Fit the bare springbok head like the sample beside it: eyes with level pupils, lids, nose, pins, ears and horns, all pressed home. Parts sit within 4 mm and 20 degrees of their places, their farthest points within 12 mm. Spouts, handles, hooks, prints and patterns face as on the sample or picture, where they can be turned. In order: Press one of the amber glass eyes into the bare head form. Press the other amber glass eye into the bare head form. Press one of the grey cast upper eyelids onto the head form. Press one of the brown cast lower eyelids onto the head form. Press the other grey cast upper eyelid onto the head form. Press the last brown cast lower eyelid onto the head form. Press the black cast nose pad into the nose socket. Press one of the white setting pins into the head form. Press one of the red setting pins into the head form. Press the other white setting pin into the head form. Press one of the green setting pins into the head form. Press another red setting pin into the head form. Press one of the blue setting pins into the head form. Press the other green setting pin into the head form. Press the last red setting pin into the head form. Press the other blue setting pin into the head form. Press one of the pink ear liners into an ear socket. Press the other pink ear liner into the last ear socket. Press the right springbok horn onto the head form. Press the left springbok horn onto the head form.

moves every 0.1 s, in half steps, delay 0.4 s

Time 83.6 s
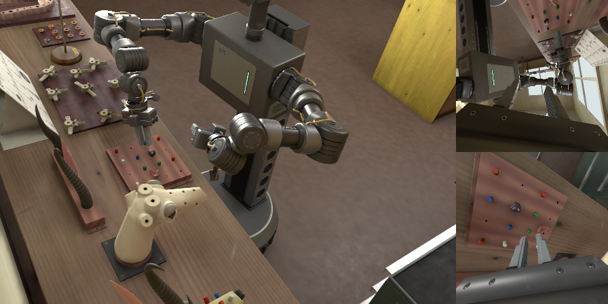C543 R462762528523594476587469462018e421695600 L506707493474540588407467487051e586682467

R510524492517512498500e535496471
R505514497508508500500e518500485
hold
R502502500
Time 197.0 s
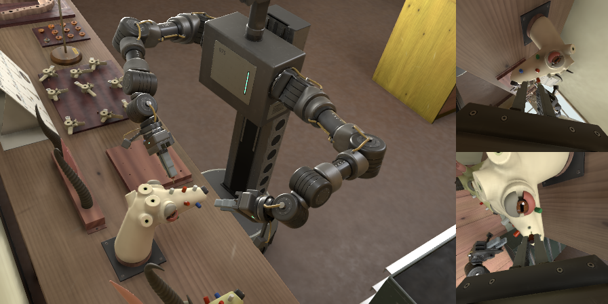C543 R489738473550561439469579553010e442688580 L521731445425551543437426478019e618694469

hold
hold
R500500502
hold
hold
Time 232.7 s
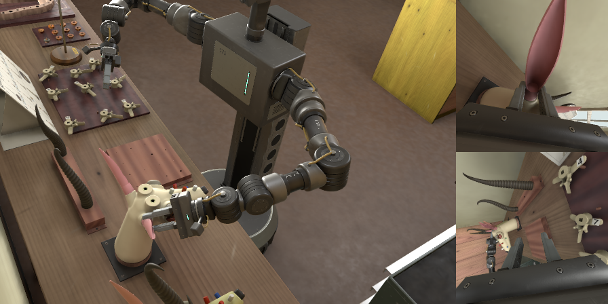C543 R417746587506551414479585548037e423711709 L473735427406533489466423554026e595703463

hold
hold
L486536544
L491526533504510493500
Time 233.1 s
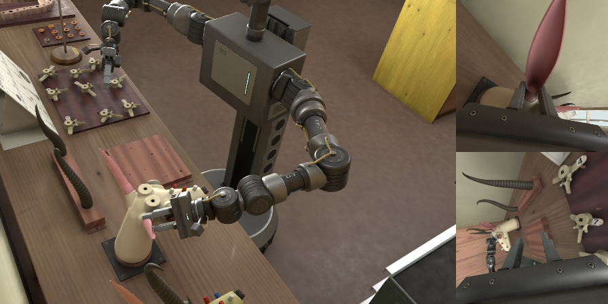C543 R417746587506551414479585549037e423711709 L473735427406533490467423554026e595703463

R495502503 L496508509502504498500
L500498498500500500500
R498500502 L500498498
hold
R501498496500498500500 L500496498
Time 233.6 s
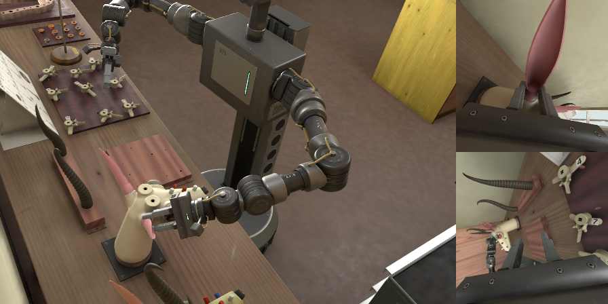C543 R417746587506551414479585549037e423711710 L473735427406533490467423554026e595703463

hold
hold
L503496497500500500511
L503496497
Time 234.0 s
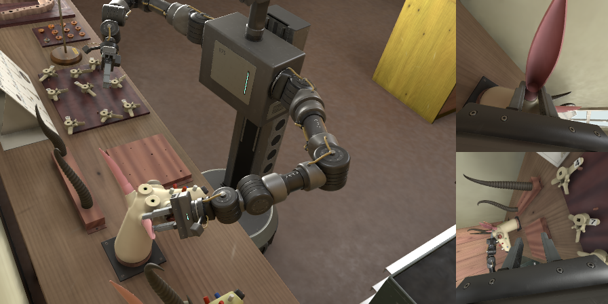C543 R417746588506550414480585548037e423711710 L473735427406533490467423554026e595703463

L500498498
hold
R500502502
L508496502
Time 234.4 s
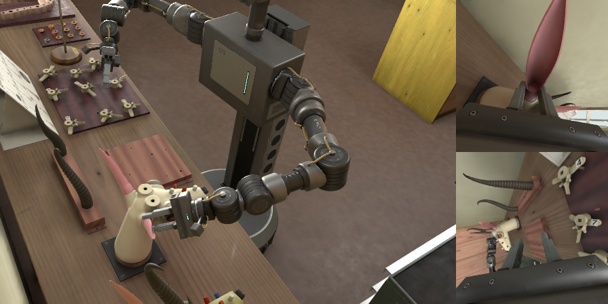C543 R417746587507550414479585548037e423711709 L473735427406533490467423554028e595703463

L520492504
L538486504
L550482507
L557472519490498498500
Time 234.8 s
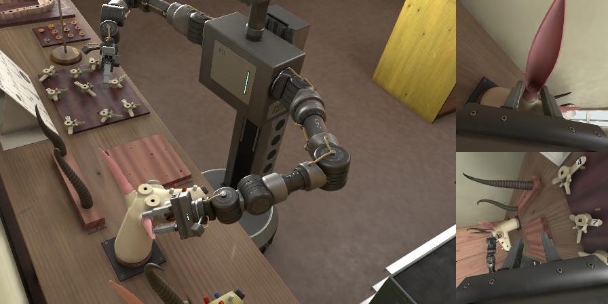C543 R417746587507550414479585548037e423711709 L474735427406534490466423554037e595703463

L558462533479498495511
L550452560471498494500
L537448582469496491500
L517456600471496492500e534472514
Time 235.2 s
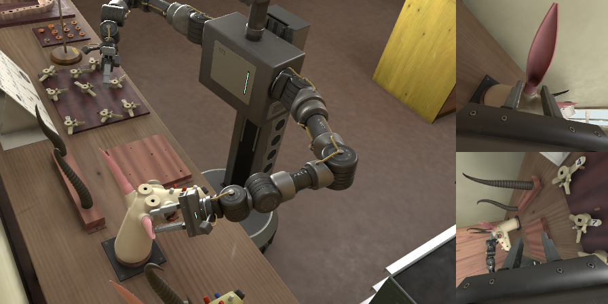C543 R417746587507550414479585548037e423711709 L480733428406534489466423554037e602702463

L503468607471496492500e508468508
L486488610474498490500e482468500
L474504609475498490500e454466494
L457522601477498491500e423462489
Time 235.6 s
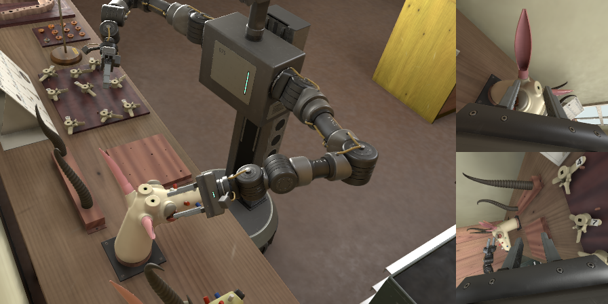C543 R417746587507550414479585548037e423711709 L490724438408535481462434565048e615699467

L447538593477498491500
L435552580479498491500
L430562566481498492500
L425570553483498492500
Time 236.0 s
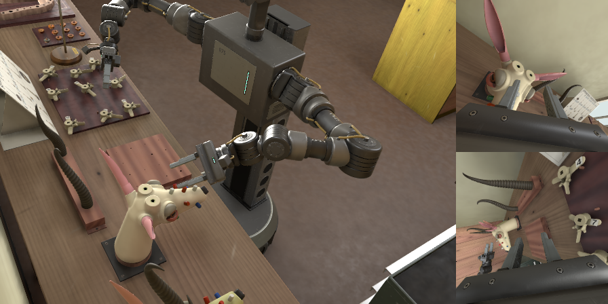C543 R417746587507550414479585548037e423711709 L488720459411536473457450575048e612693467

L423576542483498492500e361510506
L419578531483498492500
L419578523485498493500
L417578516485498493500
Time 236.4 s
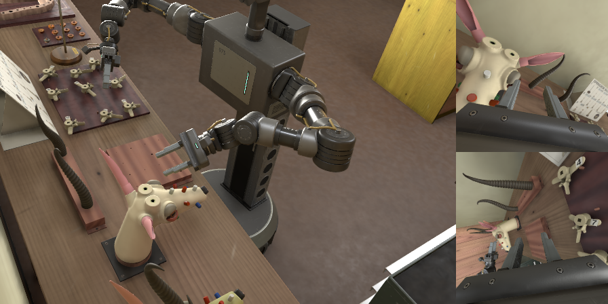C543 R417746588507550414479585548037e423711709 L478728474413536467454462580048e590688465

L416580508485498493500
L416580502485498493500e405546530
L415578494485498493500
L417570488485500493500
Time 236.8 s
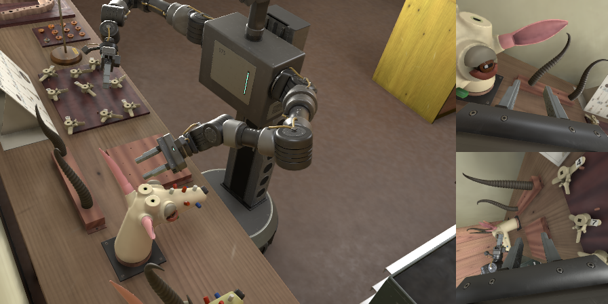C543 R417746587506550414479585548037e423711709 L460745483416537461450476583048e564692467

L424566483486500491500
L437552480488498491500
L453534481489498494500
L470518485493500496500
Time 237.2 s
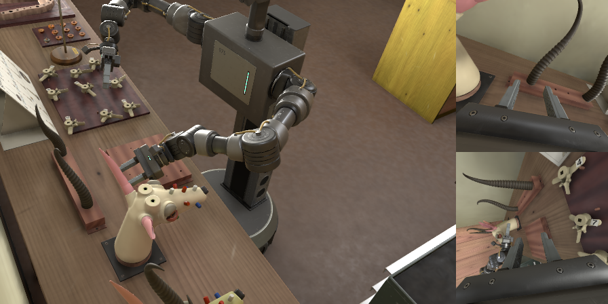C543 R417746587506550414479585548037e423711709 L443760483419537456448487585048e545702472

L486508491
L497502495498500500500
L500500498
hold
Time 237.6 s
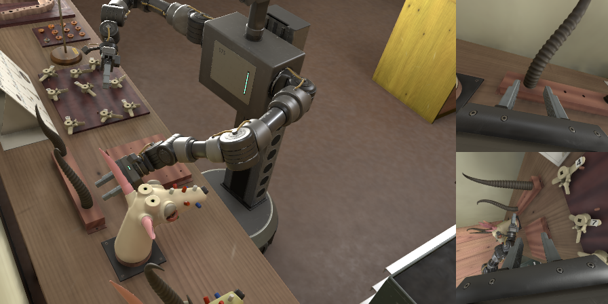C543 R417746587507550414479585548037e423711709 L430771480421538452447498585048e532709479

hold
L490506492
L477514483
L466520476
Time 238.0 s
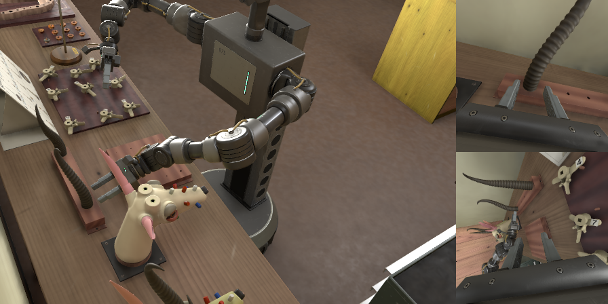C543 R417746587507550414479585548037e423711709 L428772479421538451447500585048e531709480

L463520473
L472514479500498500500
L482508488
L493502494
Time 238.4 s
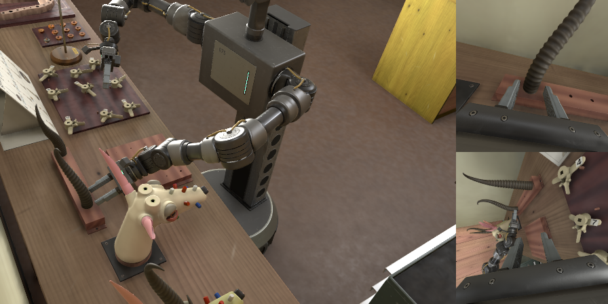C543 R417746587507550414479585548037e423711709 L425774477421538451447500585048e530710481

hold
hold
L500500500500500500460
L500500500500500500460
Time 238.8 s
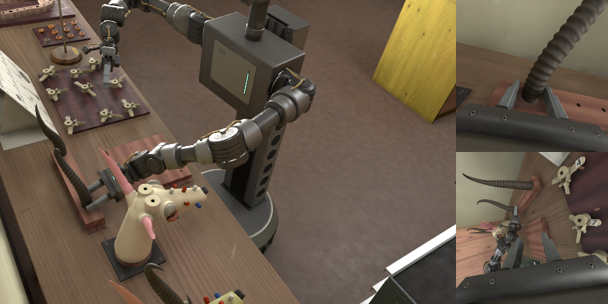C543 R417746587507550414479585548037e423711709 L420777473422538450446500584048e526714484

L500500500500500500460
L502500498500500500464
L502498500
L502488500
L502476500
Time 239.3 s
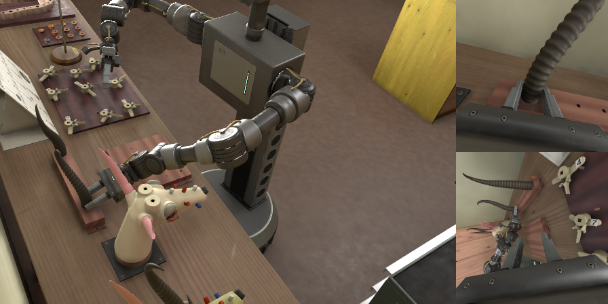C543 R417746587507550414479585548037e423711709 L420777473422538451447500584036e526714484

L502456500
L502444500e505462495
L510432502
L519422506
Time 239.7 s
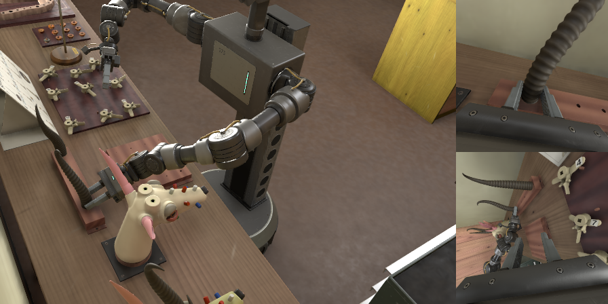C543 R417747587507550414479585548037e423711709 L420776473422538451447500585035e526714484

L544418514
L565412521
L581414524
L585416523e559442476
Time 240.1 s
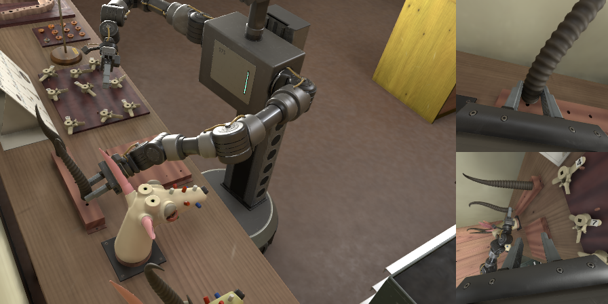C543 R417746587507550414479585548037e423710709 L421765473422538451447500585035e528707483

L588420519e555438483
L588420517e554436489
L589420516e552432495
L589420514
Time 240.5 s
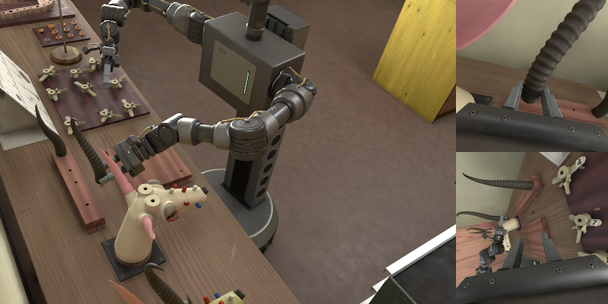C543 R417746587507550414479585548037e423711709 L434748477421538451447500585035e538697477

L590420508
L590420501
L590418491
L584418480
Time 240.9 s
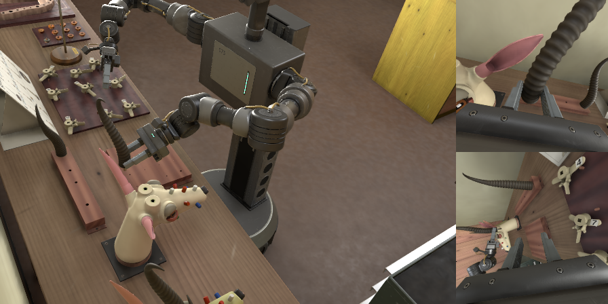C543 R417746587507550414479585548037e423711709 L451732481421537451447500585035e549684474

L573422459e613474490
L557430437
L523452415
L492478398
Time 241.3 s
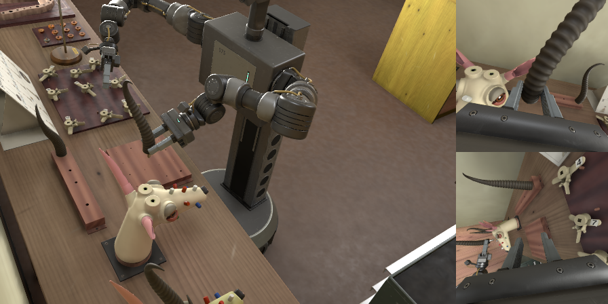C543 R417746587507550414479585548037e423711709 L469716481421537451447500585035e563672474

L464508396
L454528410e497552479
L458538438e487542485
L472540461e488534489
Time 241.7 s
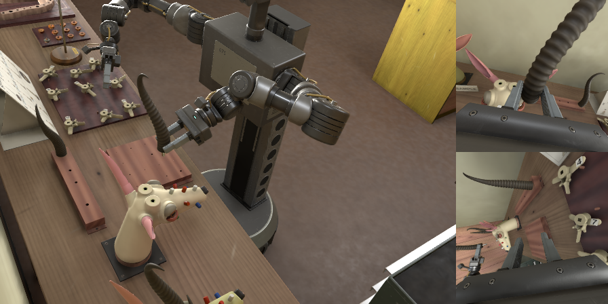C543 R417746588507550414479585548037e423711709 L478704468422538451447500585035e583671471

L483530482
L493518494
L498506500
hold
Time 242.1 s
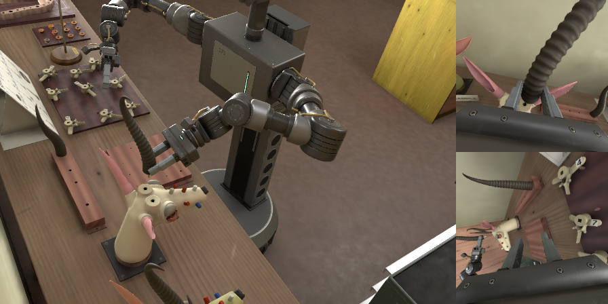C543 R417746587507550414479585548037e423711709 L471709453422538451447500585035e585681467

hold
hold
hold
L500500502
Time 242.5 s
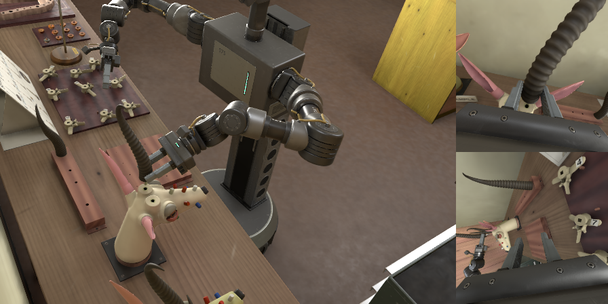C543 R417746587507550414479585548037e423711709 L469713450422538451447500585035e584684466

hold
hold
L500498502
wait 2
L502504500498500502500
L502510500
L502518500497500503500
L500520500
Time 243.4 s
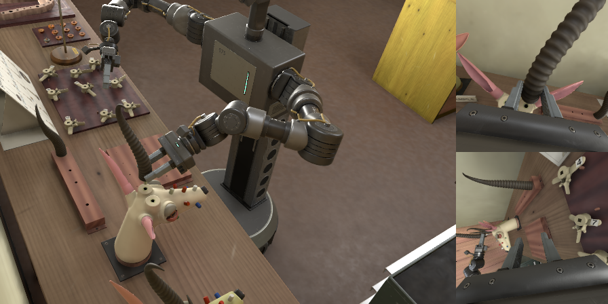C543 R417746587507550414479585548037e423711709 L468713450422538451447500585035e583684466

L500518500498500502500
L500516500
L502522500
L502528500
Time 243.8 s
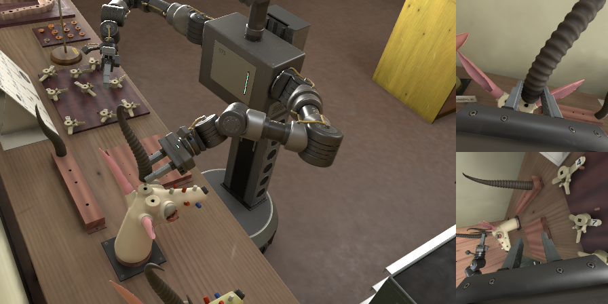C543 R417746587507550414479585548037e423711709 L468714450421537450447500585035e584686466

L500534502
L500536500
L502536500501500496500
L504536499501500494500
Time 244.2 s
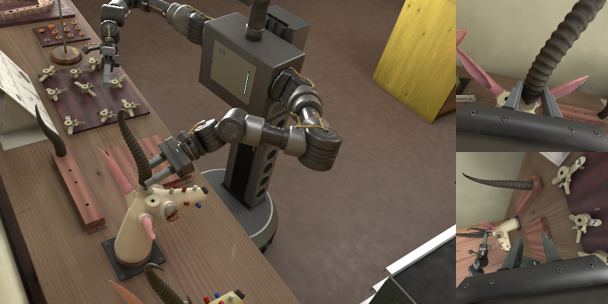C543 R417746587507550414479585548037e423711709 L469719450421535449446501584035e584688465

L505540497504500491500
L507550497505500489500e490500500
L507552497505500487500e492500500
hold
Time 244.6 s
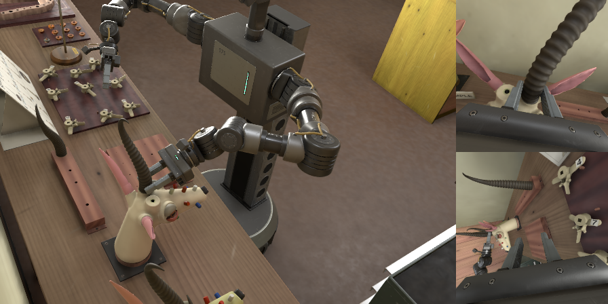C543 R417746587507550414479585548037e423711709 L468725450421536450446501584035e584692464

hold
hold
hold
L505544497506502489500
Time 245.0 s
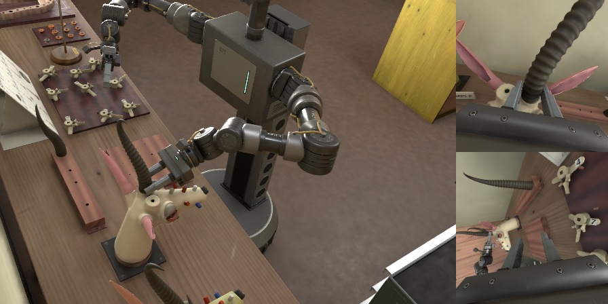C543 R417746588506550414479585548037e423711709 L468726450422535449446502584036e583692464

hold
hold
L502520498503500495500
L500500500500500500500
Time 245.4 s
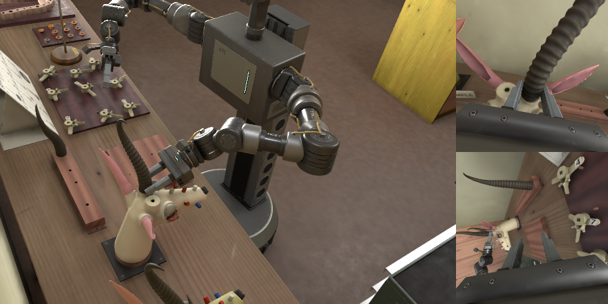C543 R417746588506550414479585548037e423711709 L469726450422536449446502584035e583692464

L500494500500500502500
hold
hold
hold
hold
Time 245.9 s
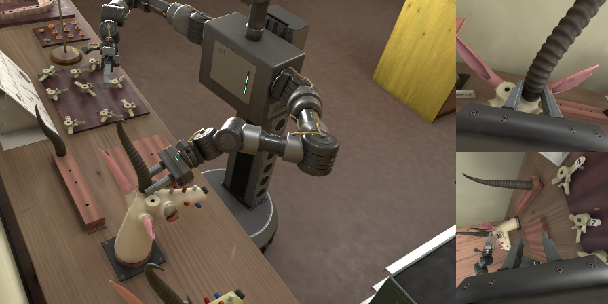C543 R417747587507550414479585548037e423711709 L469726450422536449446502584035e583692464

L500494500498500502510
hold
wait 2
L502502500500500500500
hold
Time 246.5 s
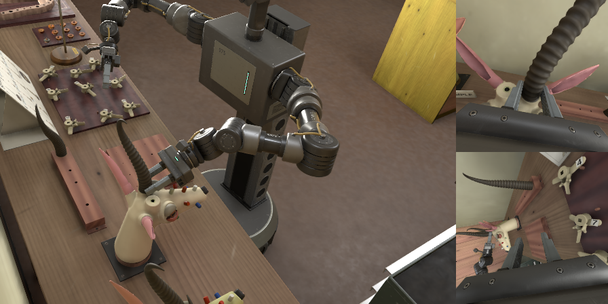C543 R417746587507550414479585548037e423711709 L469726450422536449446502584035e583692464

L505500503
L514496509
L525488518
L536482524
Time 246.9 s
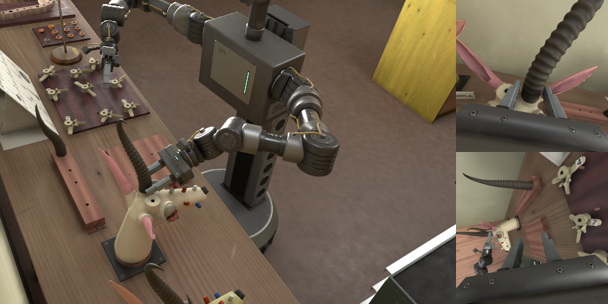C543 R417746587507550414479585548037e423711709 L469725450422535449446502584045e583692464

L536482539500506498500
L528488559501518496500
L499506580501526496503e510494502
L465522593503528497500
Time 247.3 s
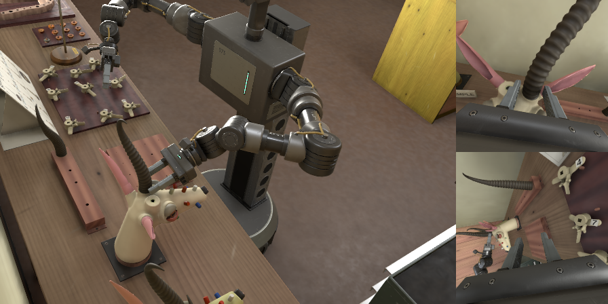C543 R417746587507550414479585548037e423711709 L471725452422535449446502584045e585691464

L437538599503526497500
L424544594502524498500
L421548589500522498500e411522503
L421548581500518500500e410526507
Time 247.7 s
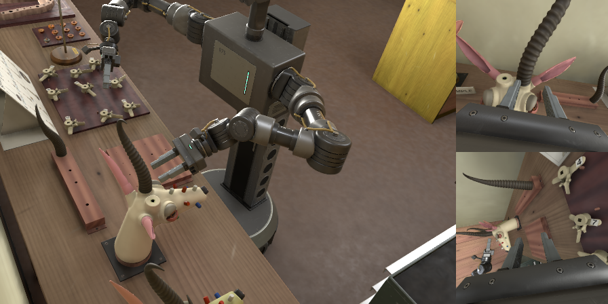C543 R417746587507550414479585548037e423711709 L476722461419536455452502588045e590689465

L419550578500518500500e405530512
L418552576502518500500
L414552573502518500500
L413556571500516500500
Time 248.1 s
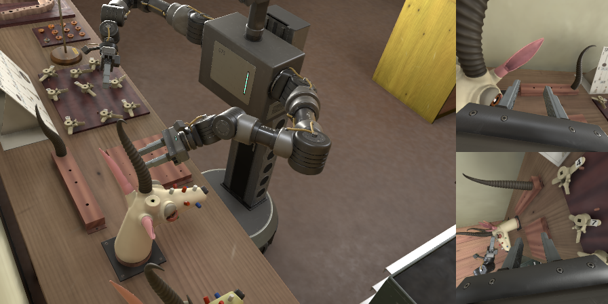C543 R417746588507550414479585548037e423711709 L464729479413538470468502595048e576692465

L414556567500516500500e416548529
L414556565500518500500e419548531
L412556563502518500500e422548536
L413560561502518500500e423548540
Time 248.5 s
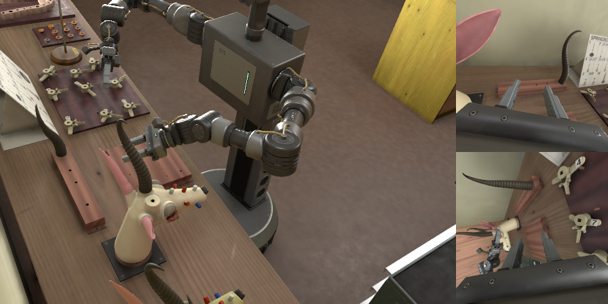C543 R417746587507550414479585548037e423711709 L446741496410539482481501598048e558699467

L409558558500518502500
L408560555500520502500
L409558552500522502500
L412558546502524502500
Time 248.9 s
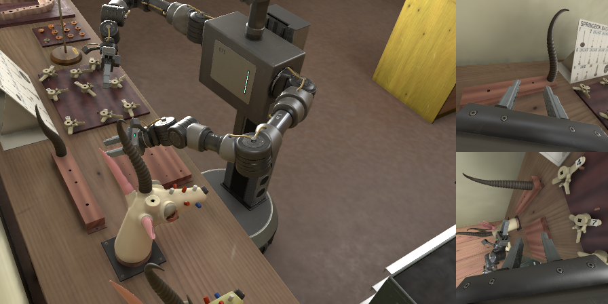C543 R417747587506550414479585548037e423710709 L428752510408539493493501600048e541709474

L420548536502524502500
L435538525502522502500
L456524513500516502500
L476512507
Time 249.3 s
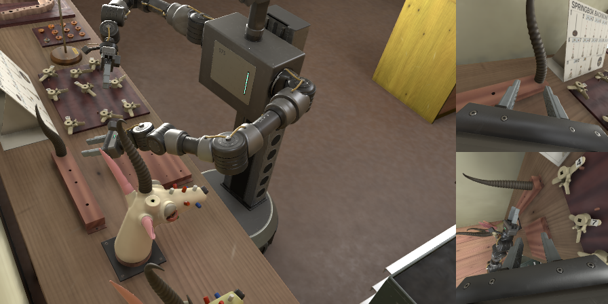C543 R417746587506550414479585548037e423711709 L410764521408539505506501600048e526719484

L489504502500504502500
hold
hold
hold
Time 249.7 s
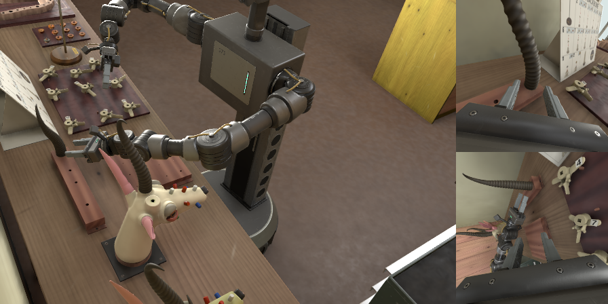C543 R417746587507550414479585548037e423711709 L396772527409538519521500598048e517726495

L487506501
L474512505500500498500
L461518510
L457518509
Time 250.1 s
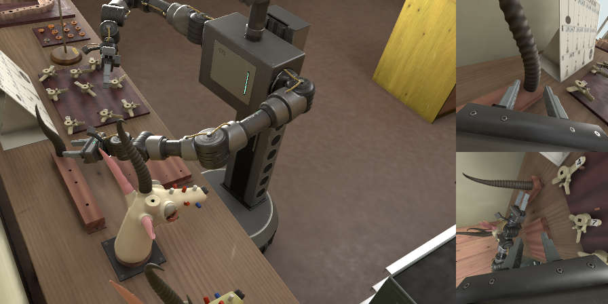C543 R417746587507550414479585548037e423711709 L395773527409537521522500597048e516727496

L468516507
L481508504500498500500
hold
L498500502
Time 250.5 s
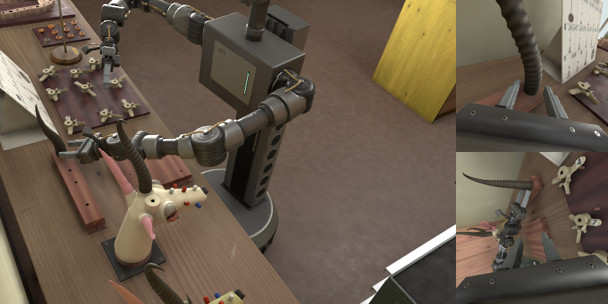C543 R417746587507550414479585548037e423711709 L391775528410538521523500597048e512729501

hold
L500500500500500500460
L500500498500500500460
L500500498500500500460
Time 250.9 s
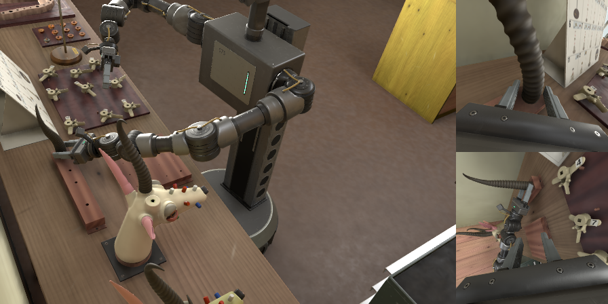C543 R417746587507550414479585548037e423711709 L386777529410538521522500598048e508731507

L500500498500500500460
hold
hold
L500498498
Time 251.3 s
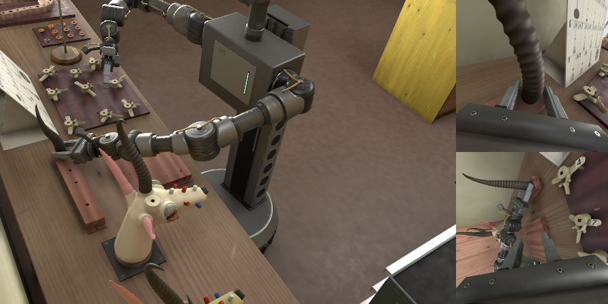C543 R417746587507550414479585548037e423711709 L386777529410538520522500598041e508731507

L500488498
L500476498
L500456498
L502442498
L513430499
L529424500
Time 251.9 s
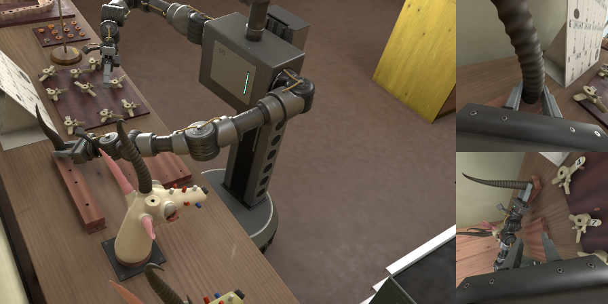C543 R417747588507550414479585548037e423711709 L386776529410538521522500598035e508730507

L557420500e541436435
L582420500e560432421
L597424495e569434421
L600426491
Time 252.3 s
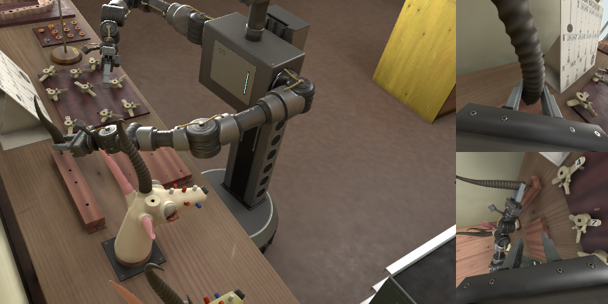C543 R417746588507550414479585548037e423711709 L386767529410538520522500598035e509724504

L599430487
L598428485
L597428480
L597426476
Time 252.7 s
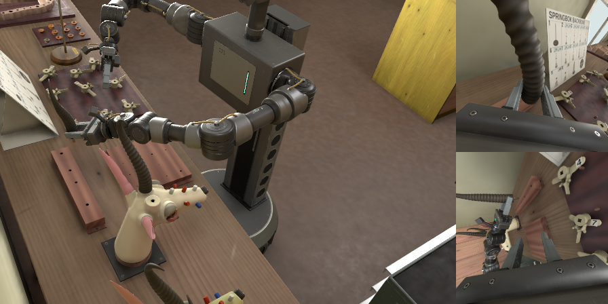C543 R417746587507550414479585548037e423711709 L400751528409538520521500598035e520711490

L596428472
L595426468e594440465
L592426463
L589424458
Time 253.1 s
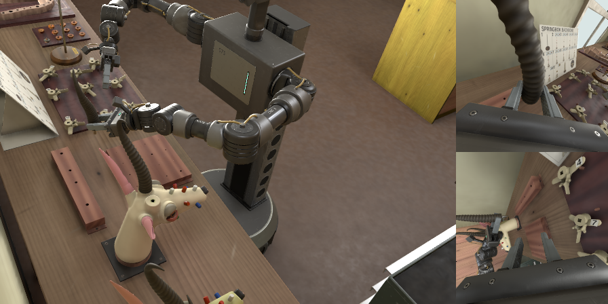C543 R417746587507550414479585548037e423711709 L420738525410538520522500598035e536701478

L588428454
L585430447
L583430440
L578430435e604474494
